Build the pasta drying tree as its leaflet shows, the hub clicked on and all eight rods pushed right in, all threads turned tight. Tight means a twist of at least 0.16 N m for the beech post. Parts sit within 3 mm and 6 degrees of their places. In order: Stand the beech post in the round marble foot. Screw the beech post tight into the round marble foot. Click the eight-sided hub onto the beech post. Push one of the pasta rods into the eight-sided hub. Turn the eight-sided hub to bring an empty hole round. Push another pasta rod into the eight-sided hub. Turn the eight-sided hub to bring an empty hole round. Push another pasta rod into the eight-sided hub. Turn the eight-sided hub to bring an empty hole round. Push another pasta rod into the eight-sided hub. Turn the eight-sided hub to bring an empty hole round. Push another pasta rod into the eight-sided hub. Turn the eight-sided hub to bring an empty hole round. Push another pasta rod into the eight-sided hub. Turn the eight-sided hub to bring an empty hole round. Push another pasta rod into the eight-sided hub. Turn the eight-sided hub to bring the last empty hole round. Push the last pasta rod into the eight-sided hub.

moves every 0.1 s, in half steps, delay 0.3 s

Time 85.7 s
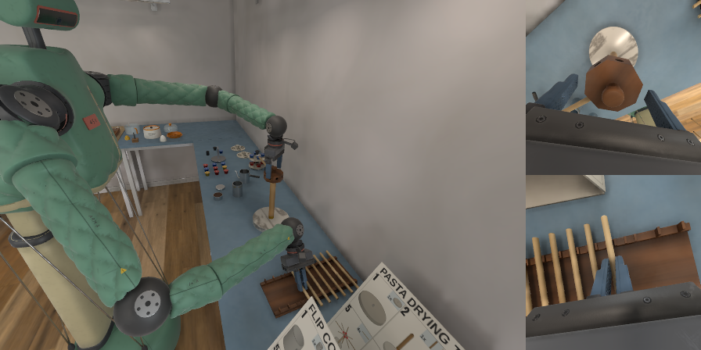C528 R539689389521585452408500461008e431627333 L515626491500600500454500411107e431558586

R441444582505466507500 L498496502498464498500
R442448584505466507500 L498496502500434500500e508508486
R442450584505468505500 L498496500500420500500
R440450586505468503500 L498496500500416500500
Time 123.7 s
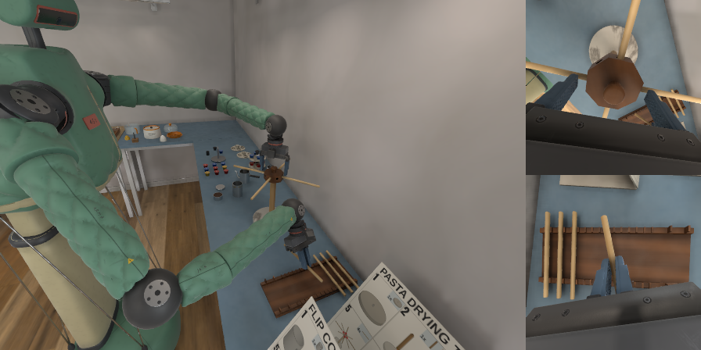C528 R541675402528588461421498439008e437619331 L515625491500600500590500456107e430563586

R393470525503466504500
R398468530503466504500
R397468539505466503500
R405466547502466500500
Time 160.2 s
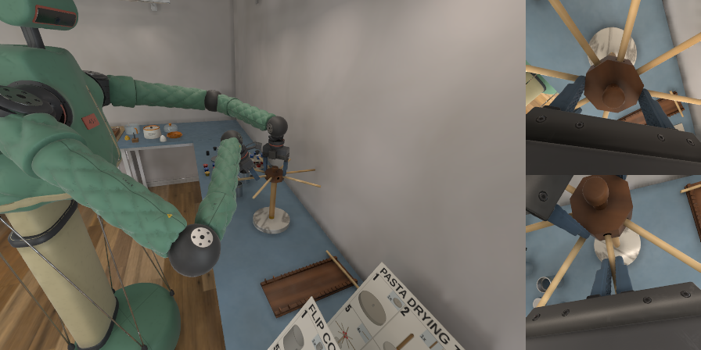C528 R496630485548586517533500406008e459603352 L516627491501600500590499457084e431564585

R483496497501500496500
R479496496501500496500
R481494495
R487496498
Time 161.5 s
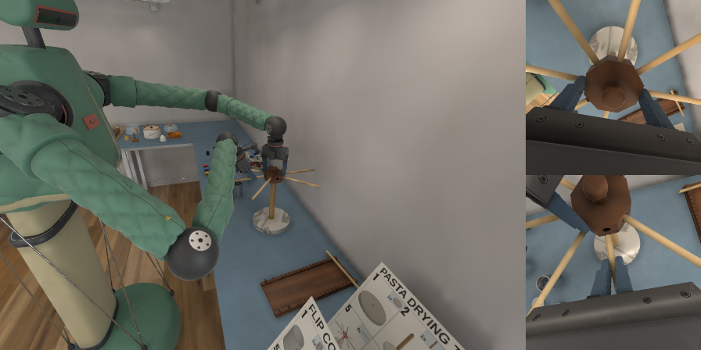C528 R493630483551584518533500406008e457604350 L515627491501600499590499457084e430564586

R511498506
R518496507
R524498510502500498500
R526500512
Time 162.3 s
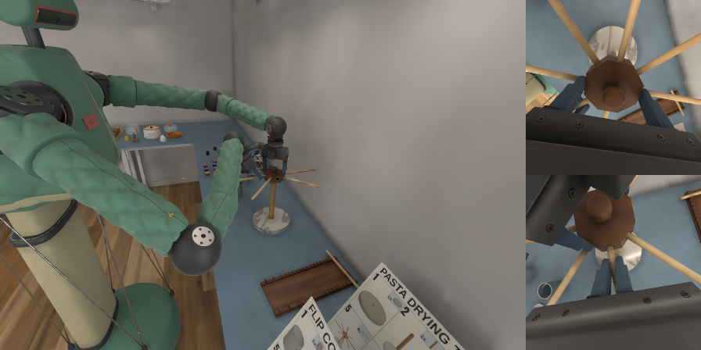C528 R500630486551584518533500406008e459603352 L515627491501600499590499457084e430565586

hold
hold
R505498503502500498514
hold
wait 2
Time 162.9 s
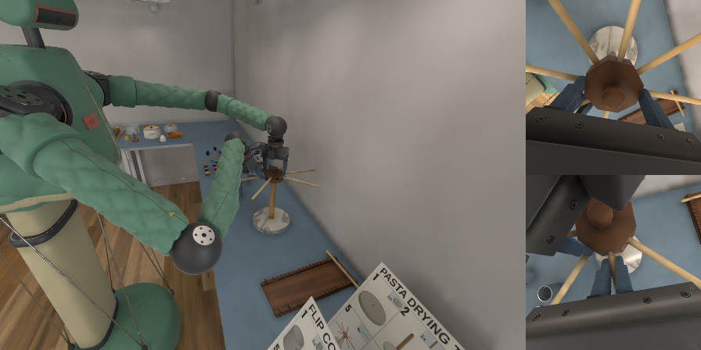C528 R502630486552584518533500406008e459603353 L515627491501600499590499457084e430565586

R489490498
R474480492
R461468487
R454460484
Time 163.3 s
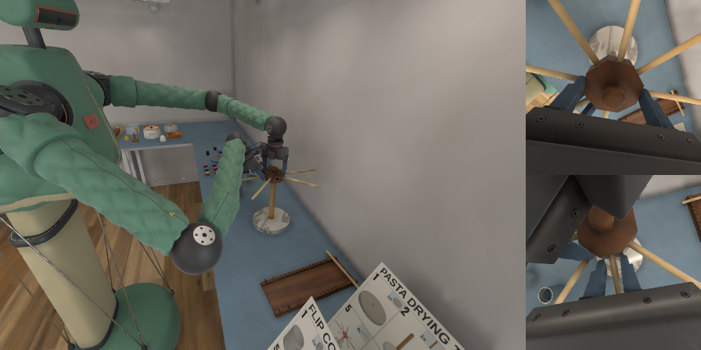C528 R502630487552583519533500406022e459603353 L515627491501600499590499457084e430565586

R465460466500508502500 L498498500
R488464435503518504500 L498492500
R513470412503526504500e480492443 L498488500500502500500
R527474402503530506500e475492439 L498488500500506500500
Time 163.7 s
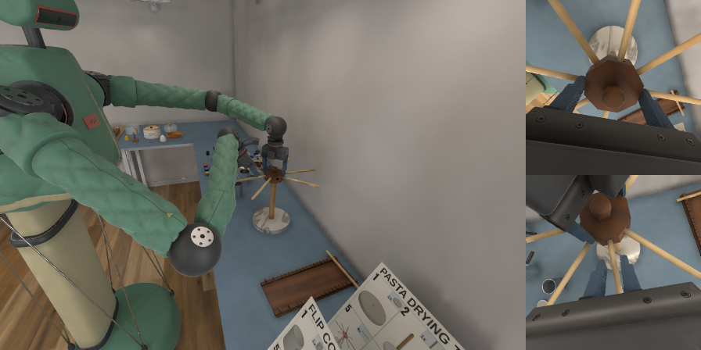C528 R494623483553583519532501405022e459601350 L515627491501600499590499457084e430565586

R537482402505530505500 L498488500500512500500
R546486404505530505500 L498488500500518500500
R553490409503532504500 L496488501500526500500
R560492414502532502500 L494488501500532500500e510492488
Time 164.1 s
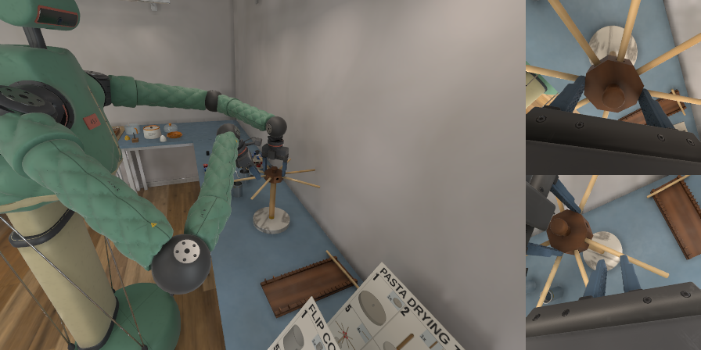C528 R498618466553584511516504401022e455599338 L515627491501600499589499455084e430564586

R567496421504532501500 L496488503500534500500
R573504428504534501500 L496488503502532500500
R578512433504534501500 L496488503502534500500
R577520444504532499500 L498488502500532500500
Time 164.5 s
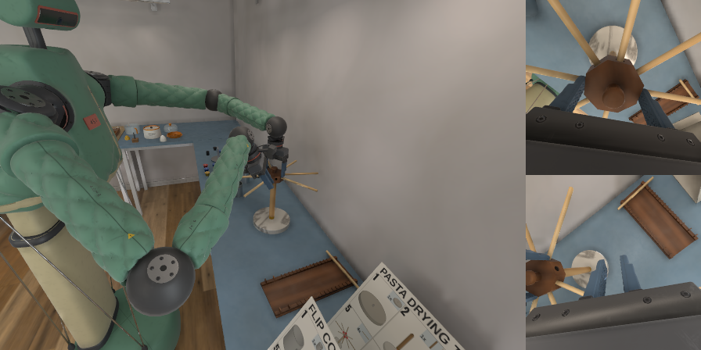C528 R510616446552586502492507401022e449595326 L515627491501600499581499441084e430563586

R580528449504532497500 L498488502500532500500
R581538453504534497500 L496488501500534500500
R580544459502532498500 L496488501500532500500
R579550464501532496500 L496488501502532500500e510492486
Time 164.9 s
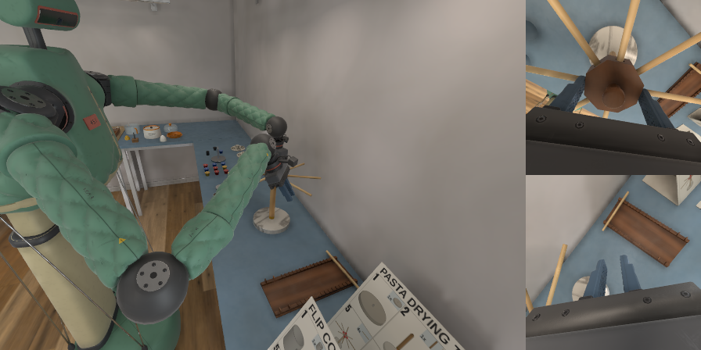C528 R530621429550586491464511407022e447594322 L515627491501600499563499422084e430563586

R576554468503532495500 L496488501502532500500
R574560473503530495500 L494488503502534500500
R573562475501530494500 L494488503500532500500
R569564479503530493500 L496488503502532500500
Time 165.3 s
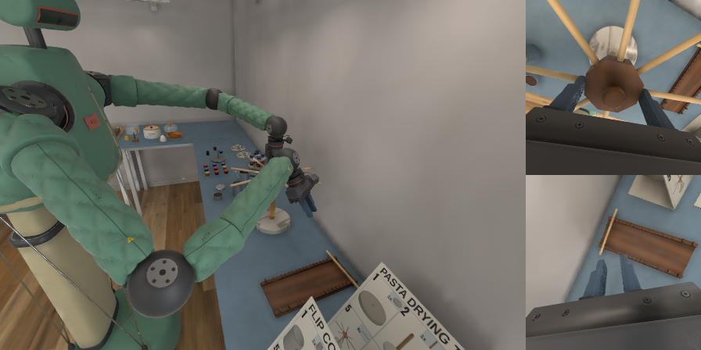C528 R549632420547586481442514420022e449597326 L515627491500600499542499409084e430562586

R568568482503530491500 L496488503502532500500
R568572482501530492500 L496488503502532500500
R561574487501530492500 L496488503502532500500
R557580492502530489500 L496488501502532500500e511494484
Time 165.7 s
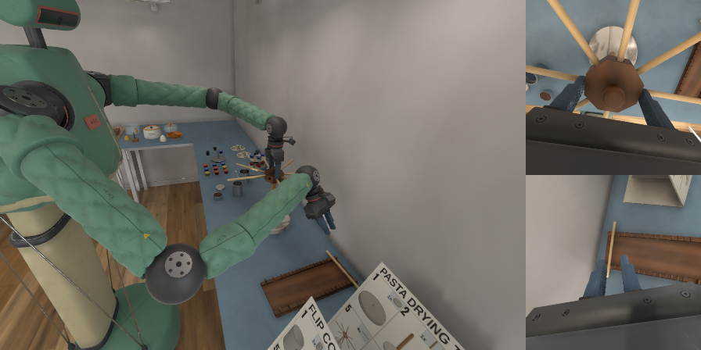C528 R566647413544585472425518436022e451603336 L515627491500600499520499402084e430561586

R548580497500526490500 L496488501500530500500e511496484
R535576502501522492500 L496488501500528500500e510496486
R519564507501514494500 L496488503502522500500e508502486
R505548505499506496500 L496488501502516500500e509504484
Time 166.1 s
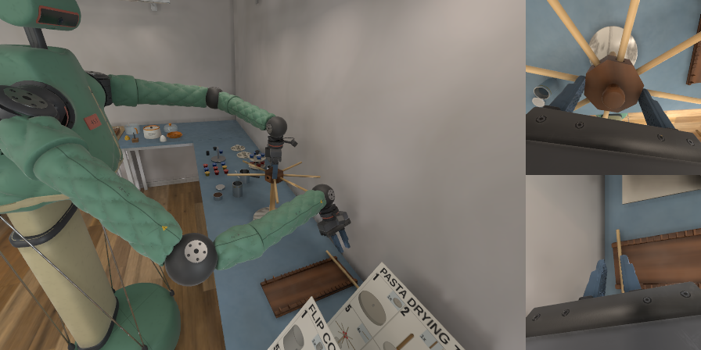C528 R580665410542583463414523455022e455608350 L515627491500600499497499400084e431560586

R499528504500502498500 L496488501500510500500
R496512503
hold
hold
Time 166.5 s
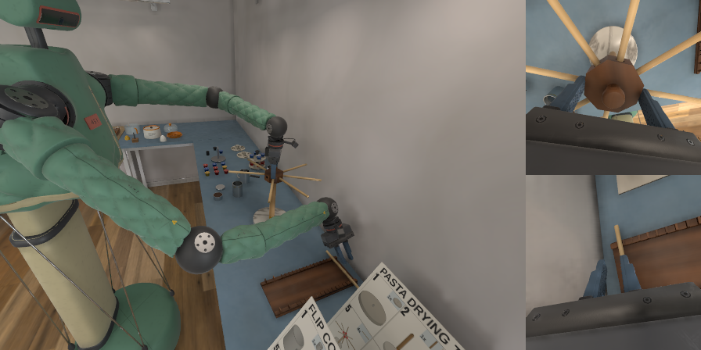C528 R584679410540582459411526463022e456612361 L515627491500600499484499401084e431559586

R496494503
hold
hold
R496494503
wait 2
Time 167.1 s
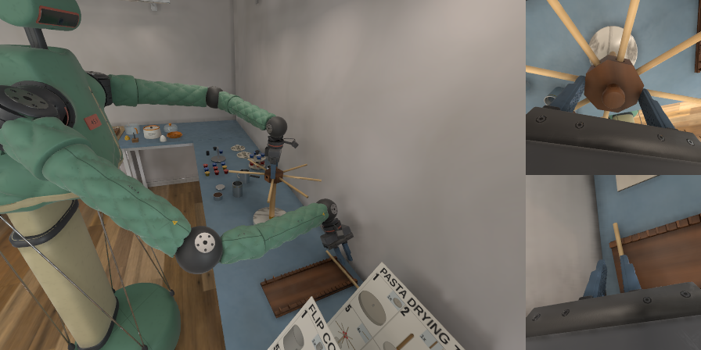C528 R584679410541582459411526463022e456613362 L515627491500600499483499401084e431559586

R496494501
hold
R496498501
R497510496499500504500 L496488503502506500500
R499522492497500509497 L496488503502508500500
R501530492495500509500 L498488502502514500500
R501532492495500509500 L498488502502520498500
R499528496 L496488501500522498500
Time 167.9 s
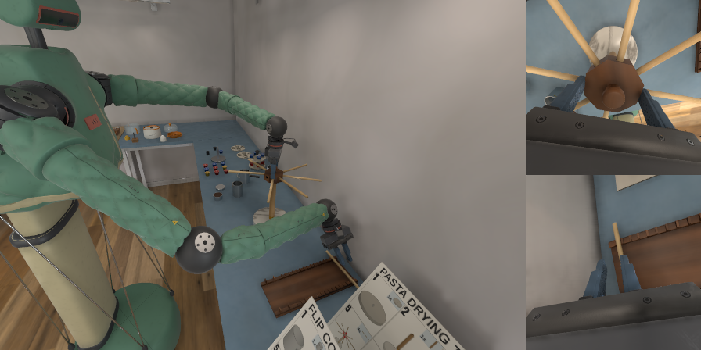C528 R584681410540582459410525463022e456613363 L515627491500600499482499402084e431559586

R500526498498500502500 L496488501502524500500
R498524500 L496488501502524500500
R498518502500500500480 L496488503502520500500
R498508500 L496488503502516498500
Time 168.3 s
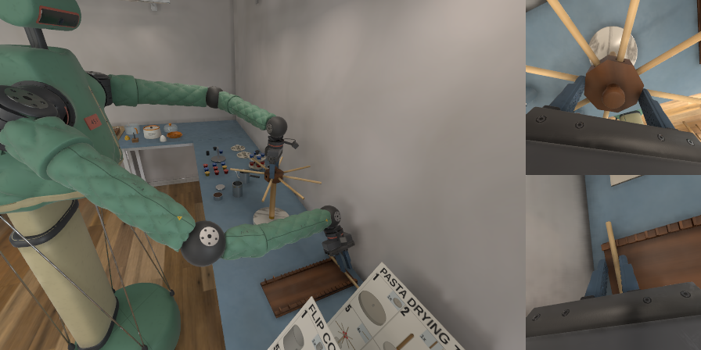C528 R585688408534583457409518463019e457614368 L515627491500600499471499404084e431559586

L496488503500510498523
L498488502502504500500
L498488502502502500500
hold
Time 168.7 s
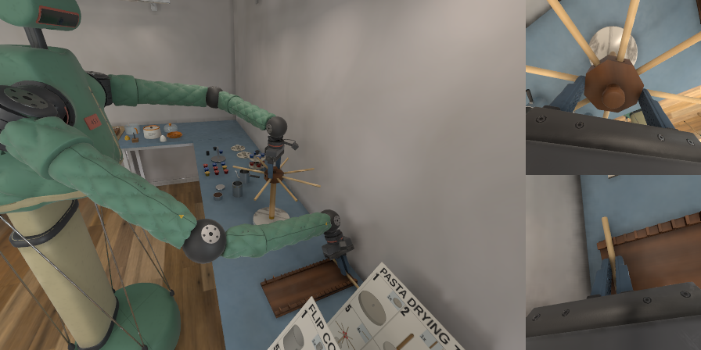C528 R585693408534583456409517463008e458614371 L515627491500600499458499409084e431559586

hold
hold
L498498500
hold
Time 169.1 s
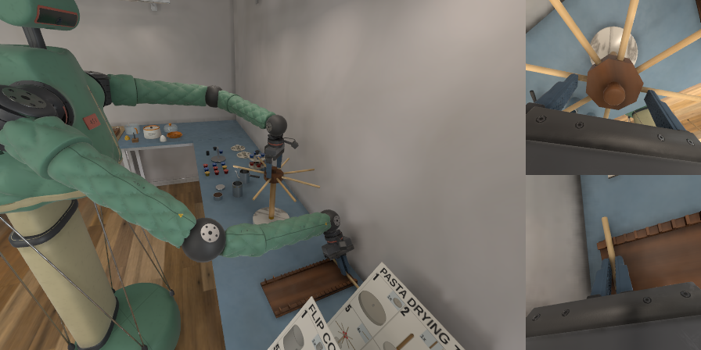C528 R585693408534583456409518463008e458614372 L515626491500600500456500410107e431559586

hold
R496482501
R494460501500498500500
R481436493500492502500
R459424487501484504500
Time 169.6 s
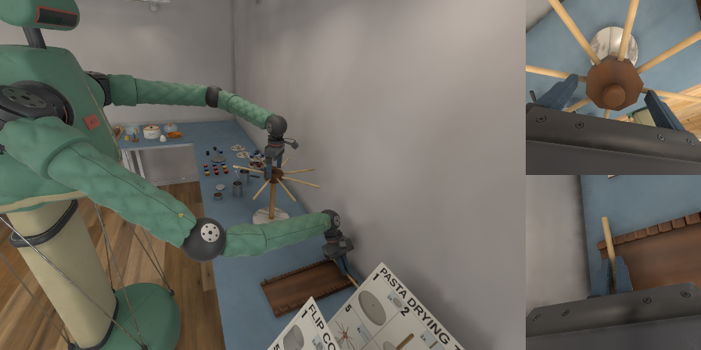C528 R585693408534583456409517463008e458614372 L515626491500600500456500410107e431559586

R438424483501476506500
R422428481501472508500
R414436483501472508500e470484412
R410442488499472508500
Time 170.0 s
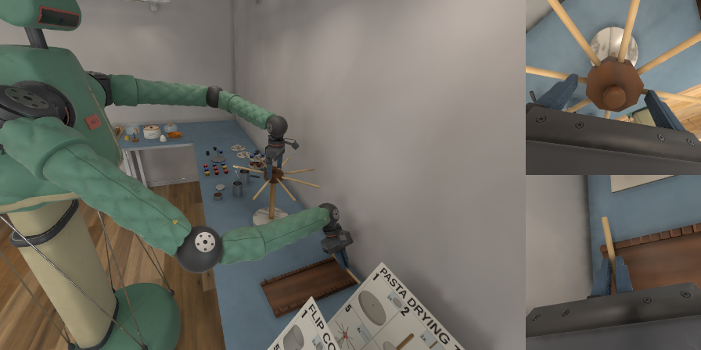C528 R581681407536584459411516457008e455613360 L515626491500600500456500410107e431559586

R406448494499472508500
R401454501501472506500
R397458506499472506500
R396458510499472504500 L496496503500494500500
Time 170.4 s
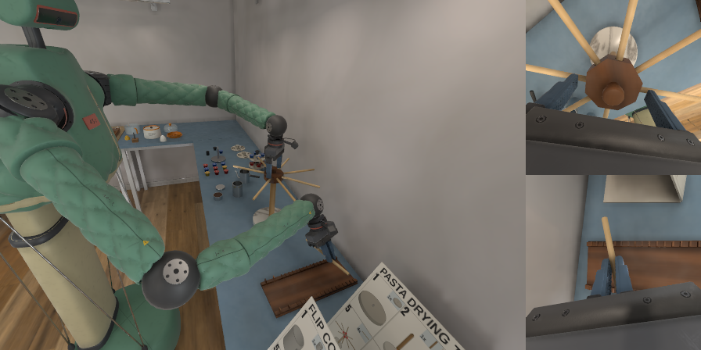C528 R563667403539586467422512439008e447609336 L515626491500600500456500410107e431558586

R399462514499474504500 L496496503500466500500e508508486
R395464517499474504500 L498498500500434500500
R396466521499472504500 L498498500500420500500e506514487
R394466523499472504500 L498498502500416500500
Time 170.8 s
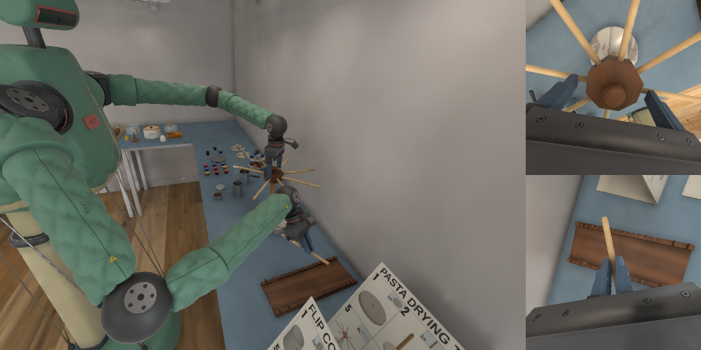C528 R542658404543587476436510424008e438606318 L515626491500600500458500409107e431559586

R395466529498472502500 L498496502500416500500e504514489
R399470536498472502500 L496498503500418500500
R401474548498470500500 L496498503500418500500e504516489
R409478557498472500500 L498498500500420498500
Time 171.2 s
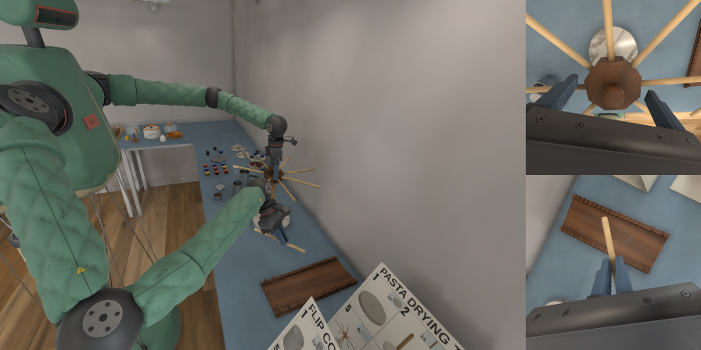C528 R519651407545588484453508412008e430601307 L515626491500600500513500401107e431560586

R417482570498472500500 L498496500500418500500e506514487
R423486583498472500500 L496498501498422500500
R433490591498472498500 L498502500500452500500
R442490594498472498500 L496506501502486500460
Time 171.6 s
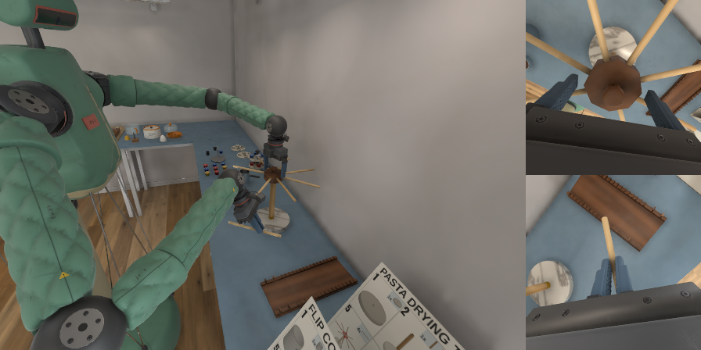C528 R501646415547588492471506405008e427600303 L515626491500600500563500422107e430562586

R448486599498472498500 L496502501500498500460
R457478601497472496500 L496498501500500500460
R468472603499474494500 L498496500500500498460
R474466604499472494500 L498496500500500498460
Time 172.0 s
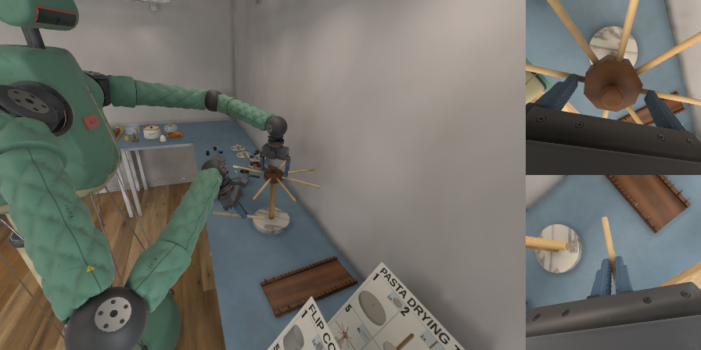C528 R484643436549587501495505400008e433605312 L515627491500600500591500458107e430564585

R485458600497472494500 L498496500500502500490
R497452598497474494500 L498496500500500498490
R513456585497478496500 L498500500500500498490
R526466566500482498500 L498502500
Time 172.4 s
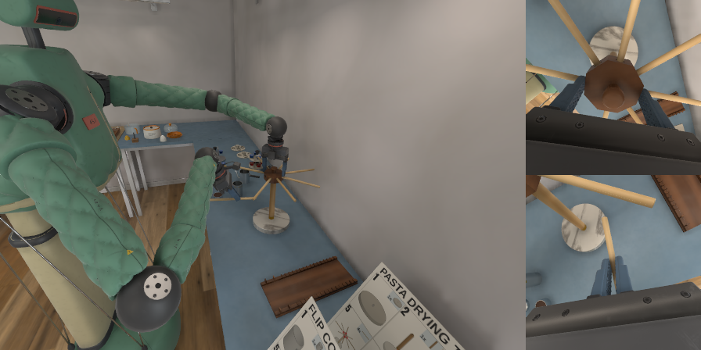C528 R476638458551586511516503401008e443610329 L515627491500600500591500458084e430564585

R534480543
R532490521500498498500
R519496507
hold
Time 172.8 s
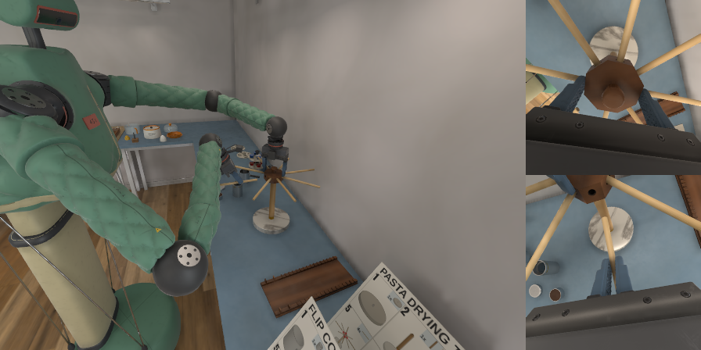C528 R478630475551585517531500405008e453608344 L515627491500600500591500458084e431564585

R498498500
hold
hold
hold
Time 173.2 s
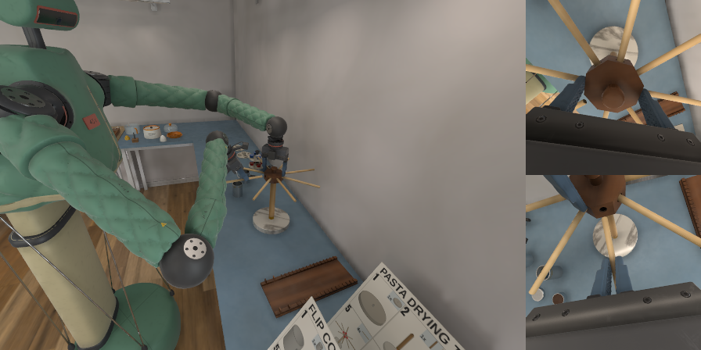C528 R484628480551584518534500406008e455606347 L515627491500600500591500458084e431564585

R498498500
R498500498
hold
R498498500
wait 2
R505496503
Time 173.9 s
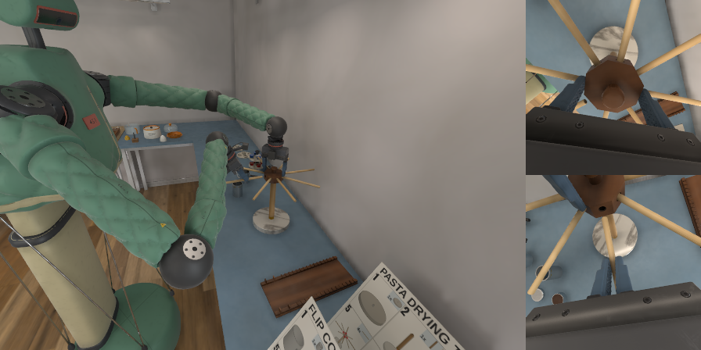C528 R484629480551584518534500406008e454607347 L515627491500600500591500458084e431564585

R513496506500498500500
R514496508
R511496506
R509498505
R509498505
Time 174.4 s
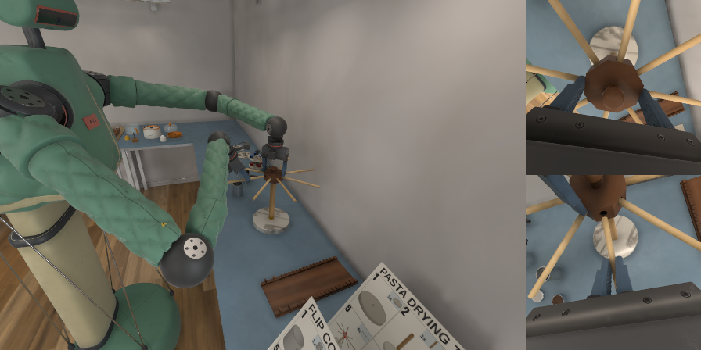C528 R486629480551584518534500406008e455606347 L515627491500600500591500458084e431564585

R511496506
R518496509
R522498510502500498500
R524498512
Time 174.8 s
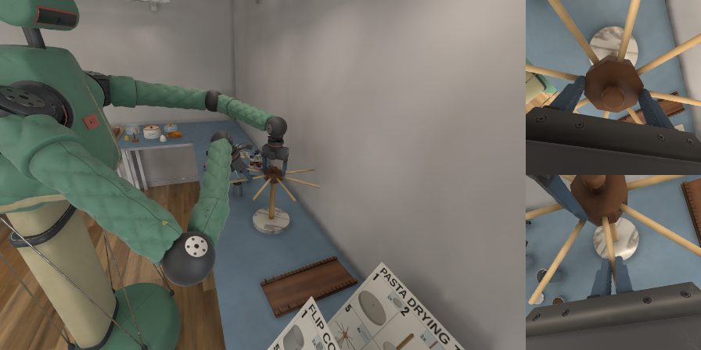C528 R489629481551584518534500406008e455606348 L515627491500600500591500458084e431564585

R522498510503500495500
R520498509
R513498506501500496500
R507498505
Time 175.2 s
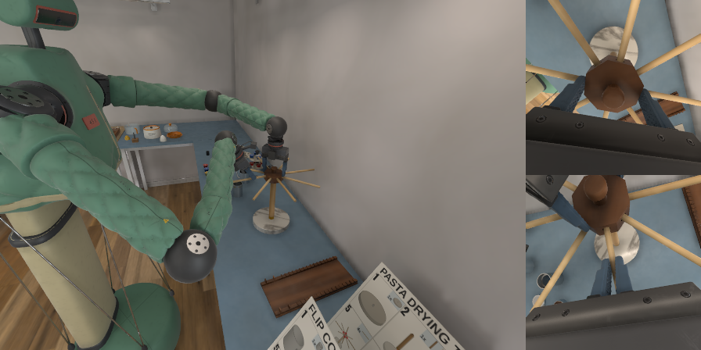C528 R493629483551584518534500406008e456605349 L515627491500600500591500458084e431564585

hold
hold
R507498505501500496515
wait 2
R501500504
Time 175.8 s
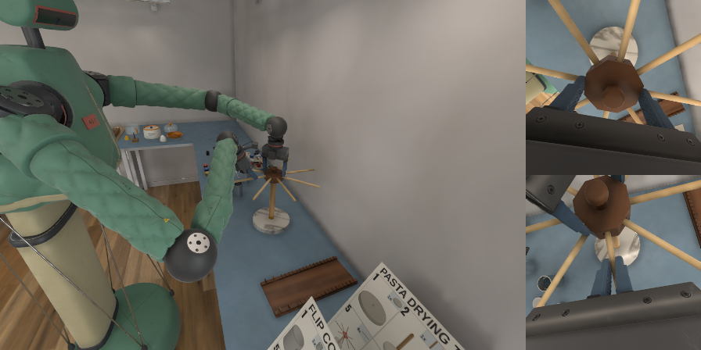C528 R494629483551584519534500406008e457605350 L515627491500600500591500458084e431564585

R492488499
R485472497
R481452495502500498506
R477434498501500496500e509488506 L498498500
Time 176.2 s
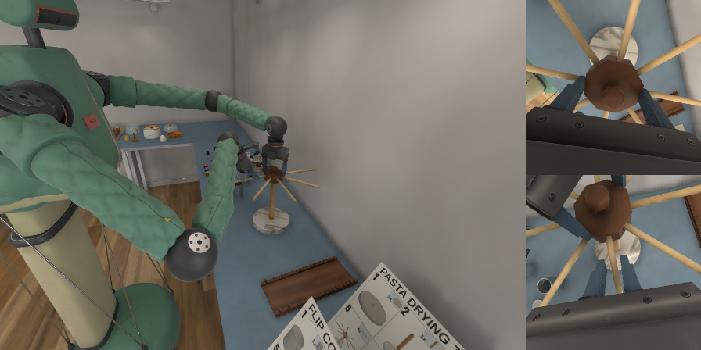C528 R495629484553583519534500406023e457605350 L515627491500600500591500458084e431564585

R476418504503500491520 L498496500500500498523
R475408510505500485500
R478396514507500481519 L498488500
R478396514507500481500 L498472500
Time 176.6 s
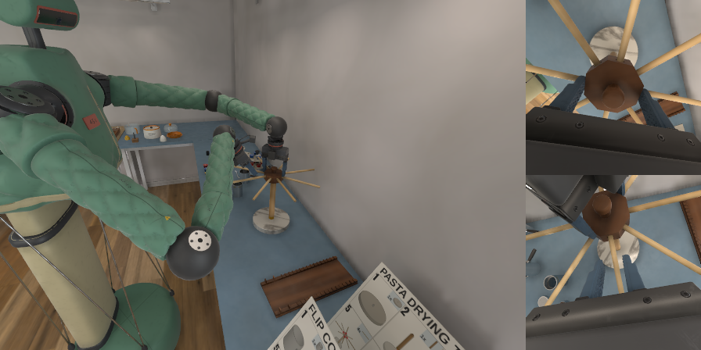C528 R492619483554582520534500406029e458602350 L515627491500600500591500458084e431564585

R478396514507500481519 L499454504e507480495
R478394514507500481500 L499440508e508470497
R478402512507500481515 L508434521
R480410512507500481500 L522436541
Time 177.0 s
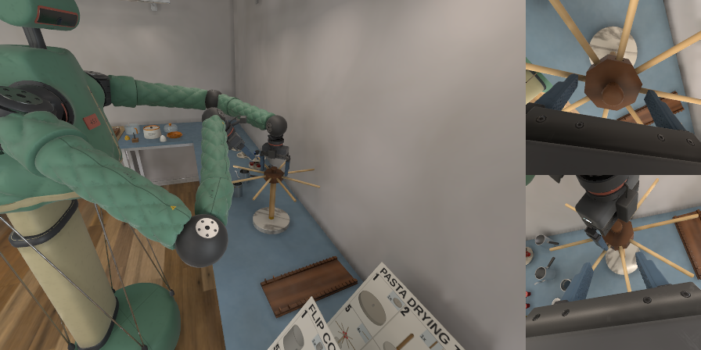C528 R488599485564573524534500406068e463595353 L515625491500600500591500458107e431563585

R484426511505500485507 L531440558
R487442508502502489500 L534444567
R491466506501500494500 L536448567
R494484503 L533454559
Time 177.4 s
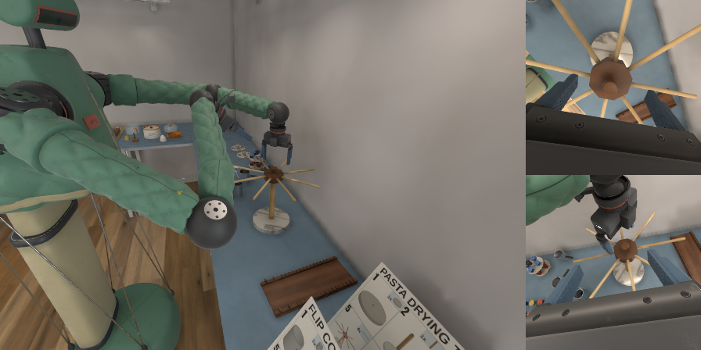C528 R483578488574562527535500406102e468587359 L518612495501600500591499458107e430556588

Re496512499 L525462546e505482495
L516470532e507482493
L509480519e508498488
Le510504486
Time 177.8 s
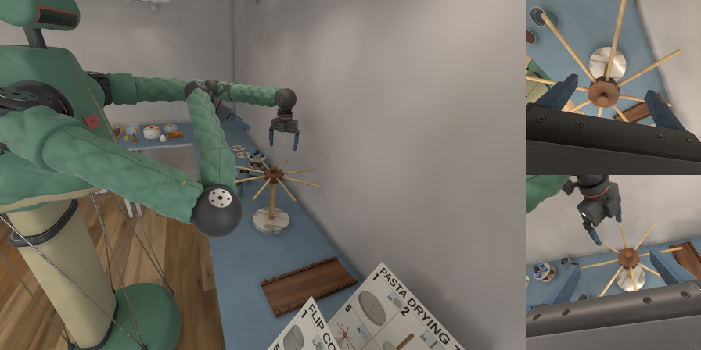C528 R482569489577557528534500406110e470583361 L526601510501600500591499458107e428551591

hold
hold
hold
hold
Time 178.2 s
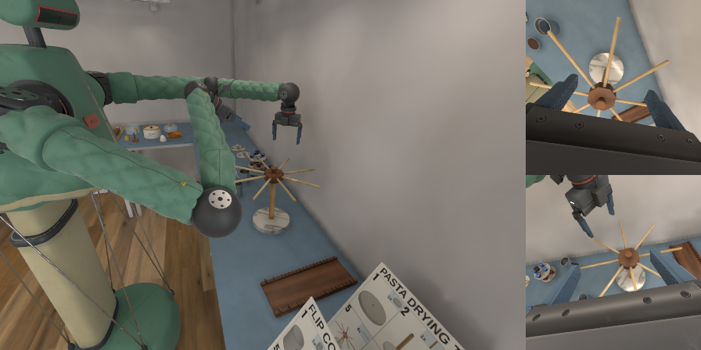C528 R482569489577557528535500406110e470583362 L529597515501600500591499458107e428547592

hold
L497496496
hold
L497498496
hold
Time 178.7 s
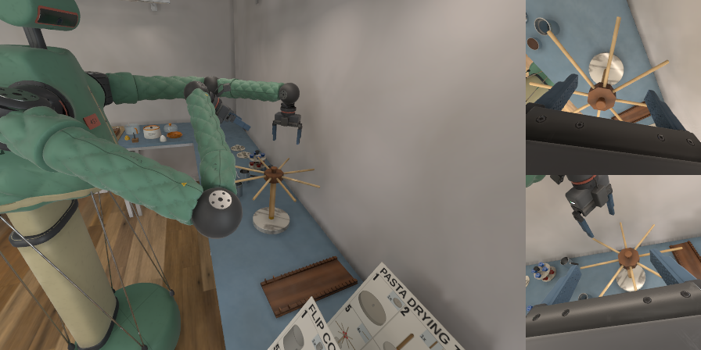C528 R482569489577557528535500406110e470584362 L529597515501600500591499458107e428547592

hold
hold
hold
hold
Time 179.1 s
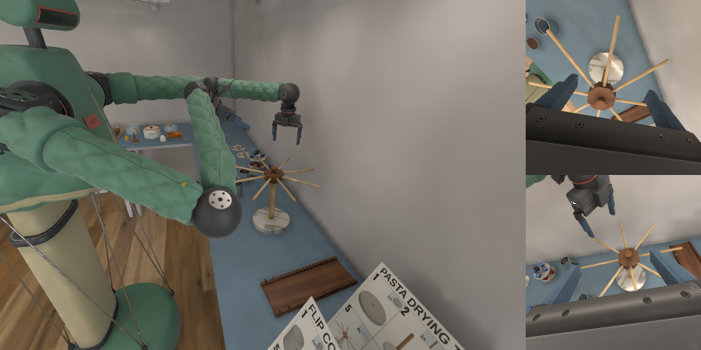C528 R482569489577557528535500406110e470584362 L529597514501600500591499458107e428547592

hold
hold
hold
hold
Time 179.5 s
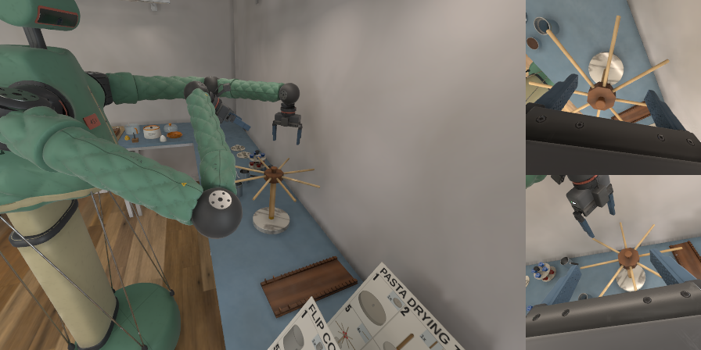C528 R482569489577557528535500406110e470584362 L529597514501600500591499458107e428547592

hold
hold
hold
hold
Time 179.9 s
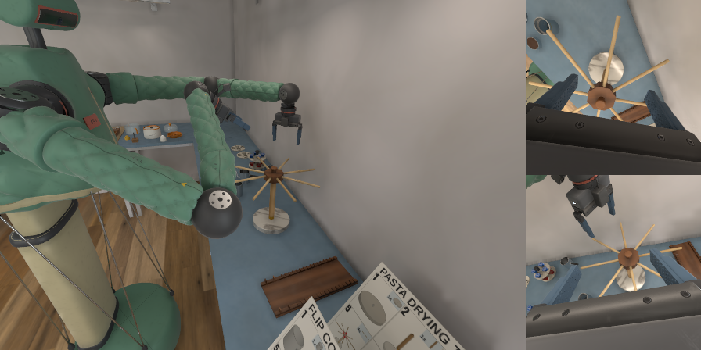C528 R482569489577557528535500406110e470584362 L529597514501600500591499458107e428547592

done
